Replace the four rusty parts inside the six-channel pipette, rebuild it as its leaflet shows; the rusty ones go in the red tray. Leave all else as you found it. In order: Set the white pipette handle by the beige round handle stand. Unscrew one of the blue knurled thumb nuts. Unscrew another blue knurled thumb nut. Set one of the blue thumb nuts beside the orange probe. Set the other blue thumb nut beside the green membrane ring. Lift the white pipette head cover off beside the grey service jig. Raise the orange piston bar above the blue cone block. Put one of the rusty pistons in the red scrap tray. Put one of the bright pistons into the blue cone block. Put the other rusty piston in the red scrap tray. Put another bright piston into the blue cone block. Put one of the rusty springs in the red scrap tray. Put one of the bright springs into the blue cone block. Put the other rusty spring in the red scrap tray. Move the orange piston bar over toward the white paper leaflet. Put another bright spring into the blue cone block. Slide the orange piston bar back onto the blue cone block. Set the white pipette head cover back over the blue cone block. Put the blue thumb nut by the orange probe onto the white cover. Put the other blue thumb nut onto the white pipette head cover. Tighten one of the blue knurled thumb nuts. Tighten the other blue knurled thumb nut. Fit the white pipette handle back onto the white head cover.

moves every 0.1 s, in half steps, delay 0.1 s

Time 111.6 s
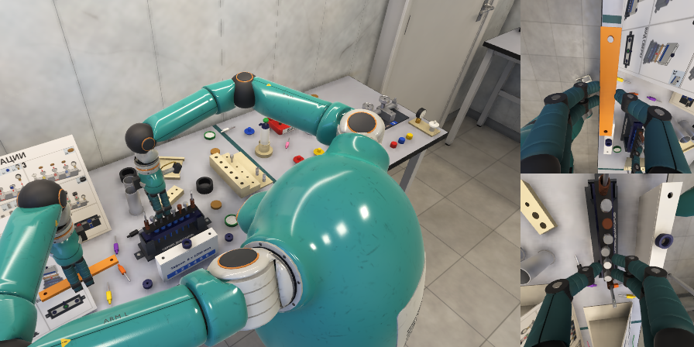C543 R441696425505600493559491420019t500481646i512518647m488517647e497630475 L413684366500600500441500580016t500518645i512484646m488484646e431626293

R503432501503500501500e504456500
R509426504504500503500i500501500e510448506
R530436516505500506500i500500499
R548456529507500505500
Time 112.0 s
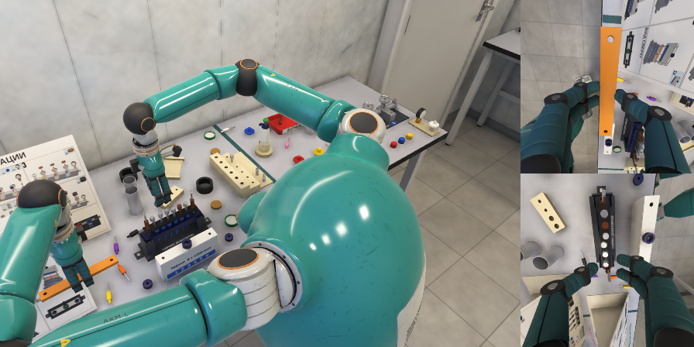C543 R444681427503600496559495420025t500478646i512521647m488521647e500620478 L412684366500600500441500580016t500518645i512484646m488484646e431626293

R550482533507500505500
R543508528
R526524516503500501500
R510528506
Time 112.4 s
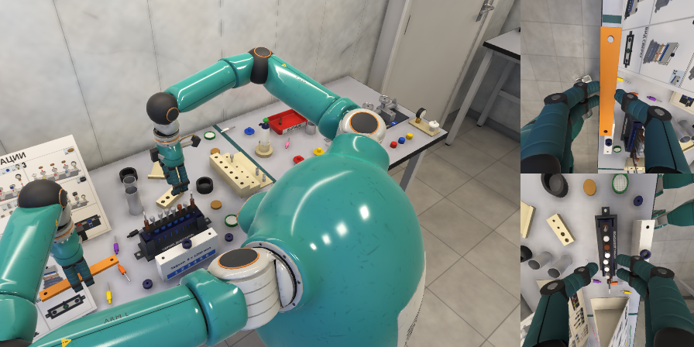C543 R453682433499600500560500420025t500478646i512521646m488521647e507619486 L413684366500600500441500580016t500518645i512484646m488484646e431626293

R503518501
R501506502
hold
hold
hold
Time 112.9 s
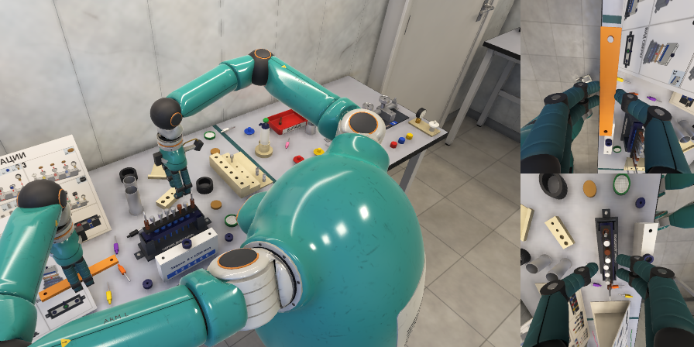C543 R454683433500600500559500420025t500478646i512521646m488521647e507620486 L413684366500600500441500580016t500518645i512484646m488484646e431626293

R498514501
R496526502
R497534504
R497538504
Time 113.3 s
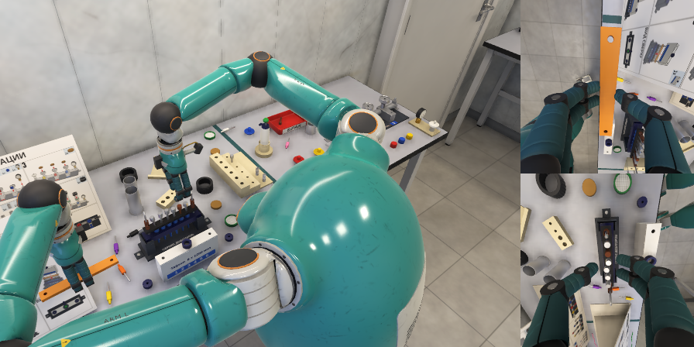C543 R453688434500600500560500420025t500478646i512521646m488521647e507623486 L413684366500600500441500580016t500518645i512484646m488484646e431626293

R498544501500498500500e497518499
R498542501
R498538501
R500534500
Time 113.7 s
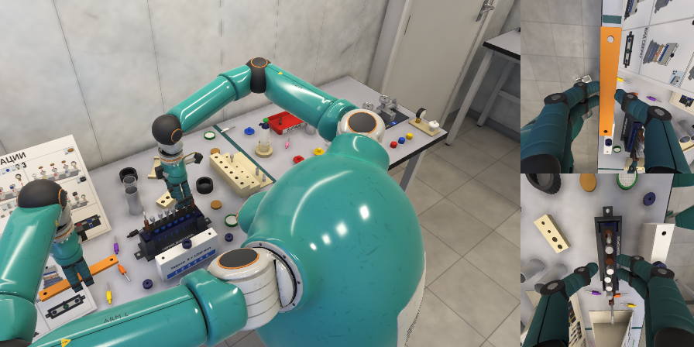C543 R453698434500600500560500420025t500478646i512521646m488521647e506627486 L413684366500600500440500580016t500518645i512484646m488484646e431626293

R500524500
R500518500
R500510500
hold
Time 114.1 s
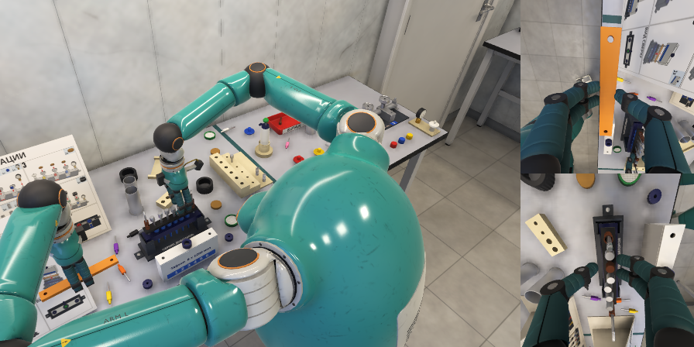C543 R453702434500600500560500420025t500478646i512521646m488521647e506630486 L413684366500600500441500580016t500518645i512484646m488484646e431626293

hold
Rt500505500i500496500m500495500
Rt500506500i500495500m500494500
Rt500506500m500494500
Rt500506500i500495500m500494500
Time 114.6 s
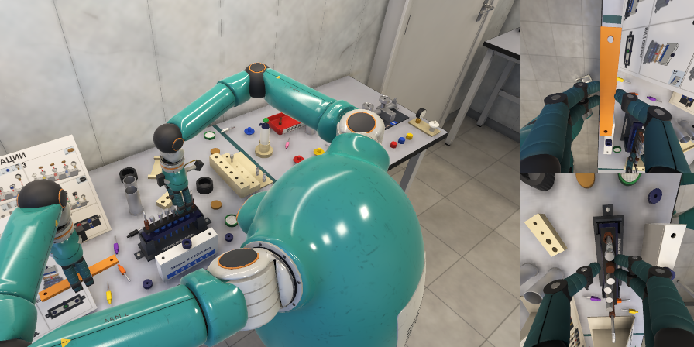C543 R453702434500600500560500420015t500484646i512517646m488516647e506630486 L413684366500600500441500580016t500518645i512484646m488484646e431626293

Rt500506500i500495500m500494500
Rt500506500i500495500m500494500
Rt500506500i500495500m500494500
Rt500506499i500495500m500498499
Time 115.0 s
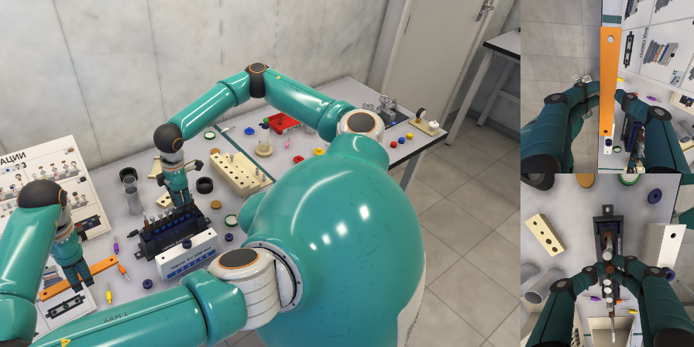C543 R453701434500600500560500420004t500490646i512512647m488510647e506630486 L413684366500600500441500580016t500518645i512484646m488484646e431626293

Rt500503498i500498499m500497498
Ri500498498
hold
Ri500497499
